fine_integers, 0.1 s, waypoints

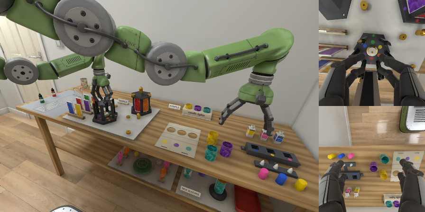R 413 -719 232, 0 0 -100, 0 100 0, 126, tips 18 -74 147, 18 74 147, -18 74 147, -18 -74 147. L 509 -3 142, -1 -1 -100, 5 -100 1, 32, tips 18 24 146, 18 -24 146, -18 -24 146, -18 24 146. Base. Camera -96 -588 499, 84 31 -44, 37 -93 4
41294,-71934,23178,0,-31395,-41,12610,1842,-7382,14668,1842,7364,14674,-1842,7364,14674,-1842,-7363,14674,50864,-323,14236,31349,858,-155,3171,1832,2372,14636,1842,-2399,14641,-1842,-2391,14646,-1842,2395,14644,0,0,0

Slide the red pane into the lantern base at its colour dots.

41347,-71875,23243,1,-31406,-18,12610,1842,-7381,14668,1842,7362,14674,-1842,7362,14675,-1842,-7362,14675,49976,5772,18102,29509,8869,-2405,1819,1832,1724,14585,1842,-1648,14592,-1842,-1652,14597,-1842,1665,14594,-22,-47,3
